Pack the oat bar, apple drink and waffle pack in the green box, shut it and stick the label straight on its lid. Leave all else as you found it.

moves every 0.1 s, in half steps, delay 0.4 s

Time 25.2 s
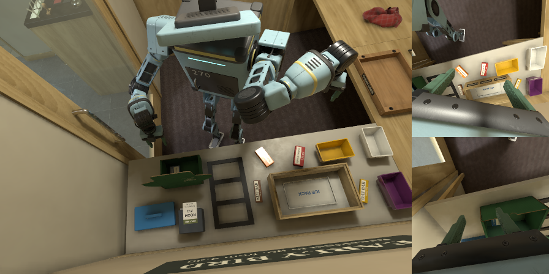C567 R399761351503597474599500513068e368736434 L587695366499600501593501464110e518651334

hold
hold
B499501498
B494506494
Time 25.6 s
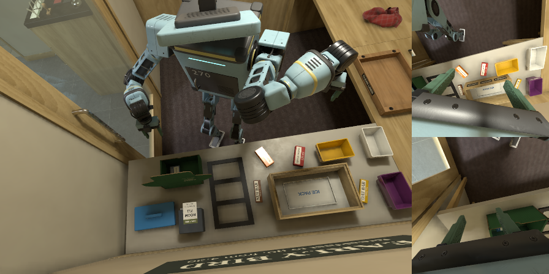C567 R395760359504597474599500513068e365735440 L587695366499600501593501464110e518651334

B488513488
B483521481
R507496503498500502500 B478527475
B474530472
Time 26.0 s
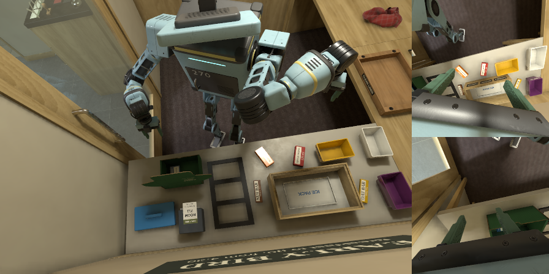C567 R395760360504597475599500513068e366735441 L587695366499600501593501464110e519651334

B472533470
B472534469
B473533469
B475530471
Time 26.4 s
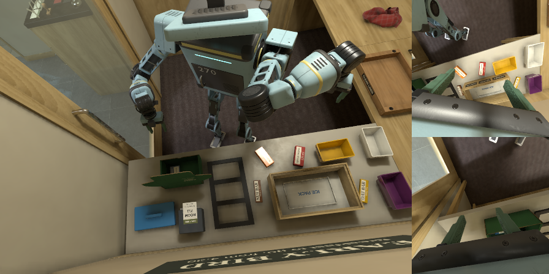C567 R403760370501597474600500506068e381735455 L595695364499600501591501458110e525651337

B478526475
B482521480
B487515486
B493508493
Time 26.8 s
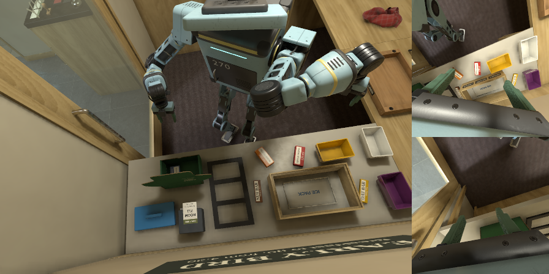C567 R416760384499597474600500497068e401735470 L607695360499600501586501450110e534651340

R496502499
hold
hold
hold
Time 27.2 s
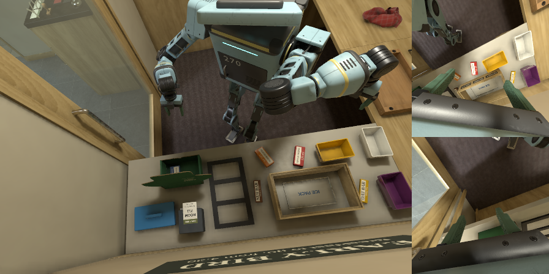C567 R424760392497597474600501491068e412735477 L614695358499600501584501445110e539651341

hold
hold
hold
hold
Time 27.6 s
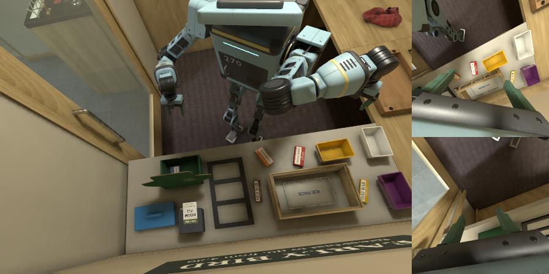C567 R423760392498597474600500491068e412735477 L613695357499600501584501445110e538651341

hold
L504500497500500498500
L507500493499498496500
L512502488499496494500
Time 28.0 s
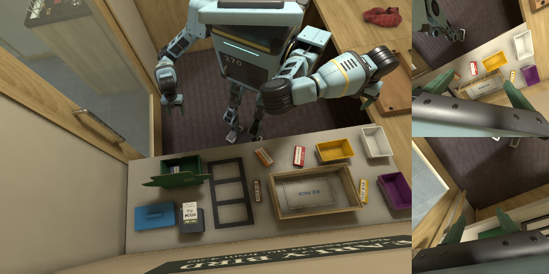C567 R423760392497597474600500491068e412735477 L613695357499600501584501445110e539651341

L518502485499494492500e506520487
L523502480496494489500e505528485
L528504473496492487500e505532485
L531502468495490485500e507536484
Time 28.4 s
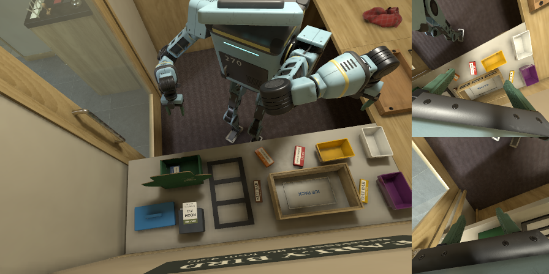C567 R424760392497597474600500491068e412735477 L614695356501600500584499446110e539652340

L536502465495490483500e509542482
L540502460492490479500e511548480
L543502456492490477500e511554480
L546502453491490475500e515560481
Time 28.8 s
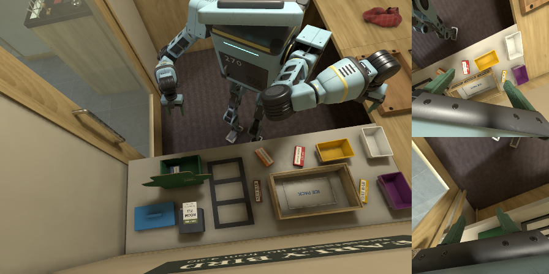C567 R424760392497597474600500491068e412735477 L620696351510599498587490451110e540659336

L552500448489492475500e519562482
L553500444487492474500e523568484
L552500438485494474500e524574486
L551500434483496473500e528576489
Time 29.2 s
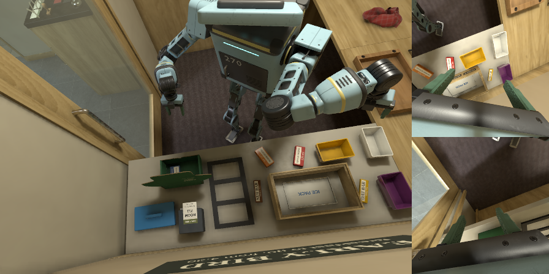C567 R424760392498597474600500491068e412735477 L629696342527596495587474459110e543671332

L551500432483496473500e531580492
L548500428481498475500e536582498
L548502426481502475500e541582503
L543504423480504477500e546584506
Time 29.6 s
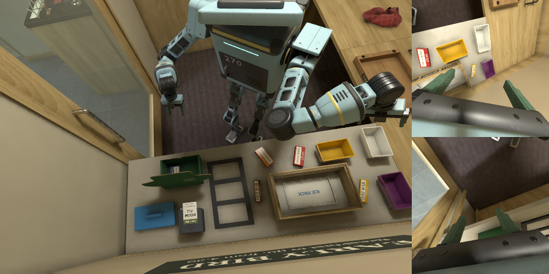C567 R424760392497597474600500491068e412735477 L639696331543590489583456466110e547682329

L538510420480508479500e551586511
L534512419480510481500e554584517
L528516420479512484500e557580522
L522524421479514487500e562578527
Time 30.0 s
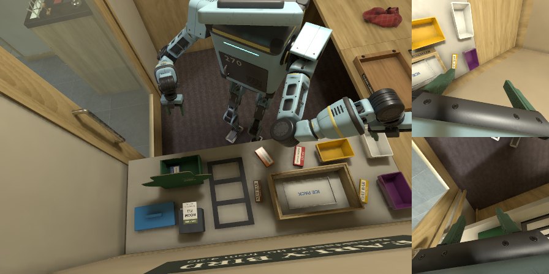C567 R423760392497597474600500491068e412735477 L651696313562575477571434476110e558705329

L519530423482518491500e567572533
L513536427483520497500e570566538
L508542432484520501500e573560542
L503548438487520504500e573556546
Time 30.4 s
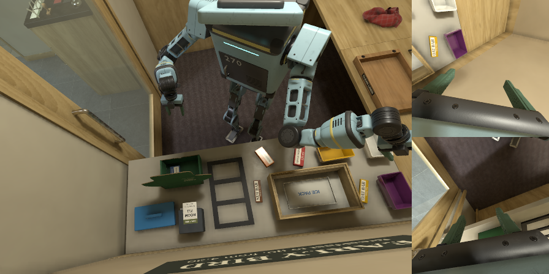C567 R424760392498597474600500491068e412735477 L658699295569562461560422482110e570723333

L500556445489520508500e576548549
L497560452492520512500e576540551
L495564462495520515500e577532553
L495568470495518519500e575526554
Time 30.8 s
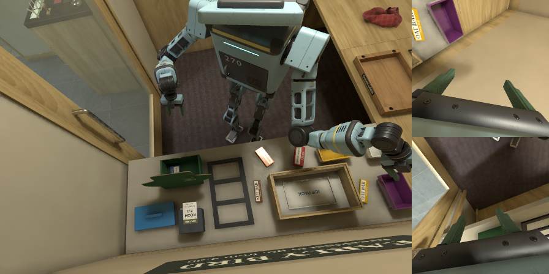C567 R424760392497597474600500491068e412735477 L661706281564555447556419484110e582733340

L494568479498516523500e574518552
L494570487502514524500e572510552
L495568495505510526500e570502550
L496566503505508528500e566496549
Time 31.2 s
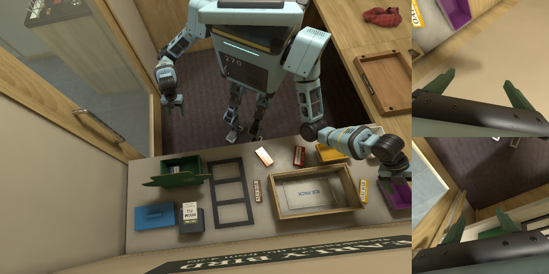C567 R424760392497597474600500491068e412735477 L660721269549557434561423480110e603743353

L496566511507506527500e563492546
L497560515509504529500e558488542
L497556519511502528500e556484539
L498550523511500526500e551480536
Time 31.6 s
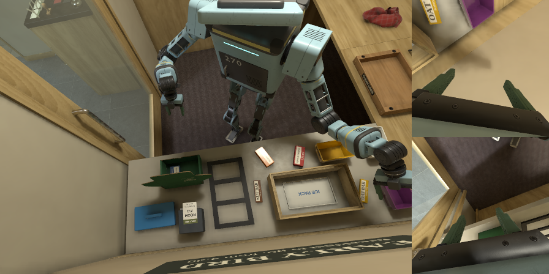C567 R424760392497597474600500491068e412735477 L659736267532565431572436473110e618744364

L498546525511498526500e546478532
L501540526513496526500e544474529
L503538528512494524500e541474525
L503530526512492522500e534476522
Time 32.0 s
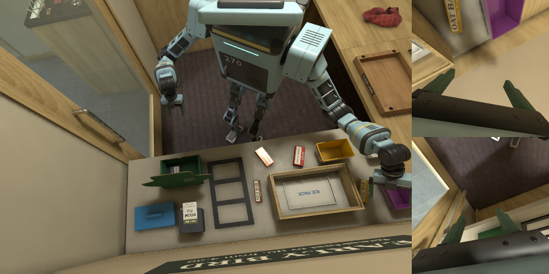C567 R424760392498597474600500491068e412735477 L658749270515575435583455467110e631741373

L502528524512492520500e530476519
L502522522511492518500e527476515
L502520522511492516500e523478514
L502516520509494515500e521480513
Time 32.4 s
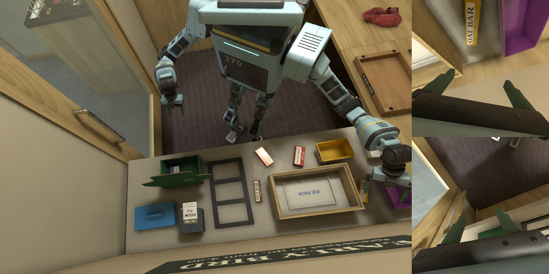C567 R424760392497597474600500491068e412735477 L659757276503582443591474467110e639735379

L503512516506494513500e516484507
L502510514508494511500e514484508
L502508512506494509500e511488504
L502506510505496505500e507492505
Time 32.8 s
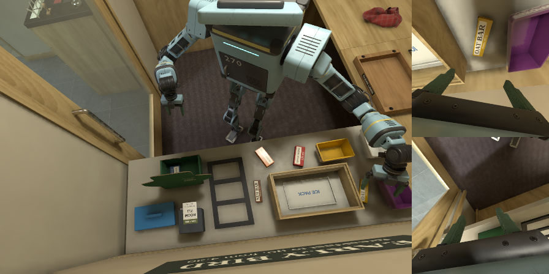C567 R424760392497597474600500491068e412735477 L659762280495586449595488471110e644731381

L501504506503498504500e505494503
Le504494501
hold
hold
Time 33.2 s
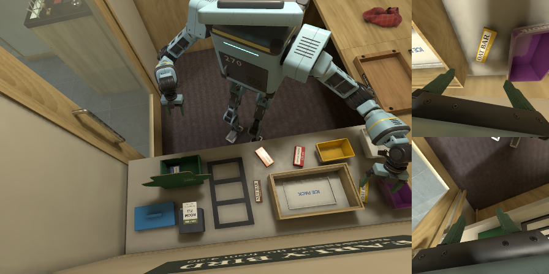C567 R424760392497597474600500491068e412735477 L659764283489588454597499475110e647728383

hold
L501498504517506495460
L503502506533510492460
L503528504531508492460
